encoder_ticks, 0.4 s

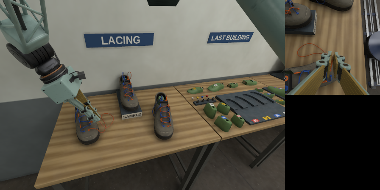R joints -27 45 90 -24 58 138, 790 252 149, -1 -39 -92, -99 10 -3, 5. Torso joints 162. Camera 305 176 585, 79 -25 -56, -28 -96 3
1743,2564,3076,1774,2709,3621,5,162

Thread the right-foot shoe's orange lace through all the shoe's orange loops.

1725,2617,2990,1797,2782,3704,0,162
